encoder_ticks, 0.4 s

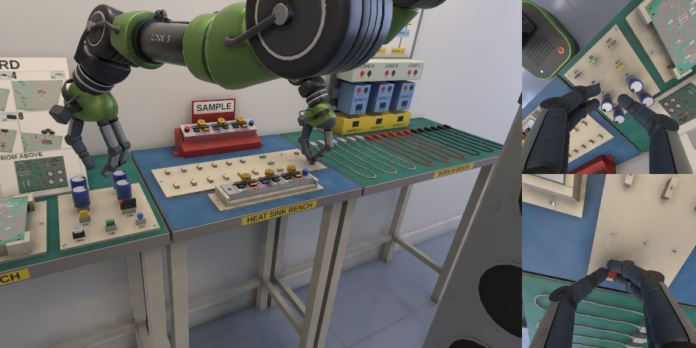R joints -10 31 27 -7 -98 -9, 508 -161 28, 0 0 -100, 94 34 0, 2, tips 0 -10 144, 12 6 145, -12 12 146. L joints 21 -7 94 -19 -52 -149, 446 392 113, 0 0 -100, 71 70 0, 24, tips 0 21 145, 12 -20 146, -12 -20 146. Torso joints 829. Base. Camera -190 427 392, 77 -46 -43, -48 -87 7
1939,2404,2356,1973,938,1948,2,0,-10,144,12,6,145,-12,12,146,2289,1973,3121,1831,1462,350,24,0,21,145,12,-20,146,-12,-20,146,829,0,0,2048

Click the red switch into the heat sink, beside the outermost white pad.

1936,2359,2471,1967,869,1935,0,0,1,140,12,0,143,-12,-1,141,2289,1973,3121,1831,1462,350,24,0,22,145,12,-19,146,-12,-19,146,829,0,0,2048
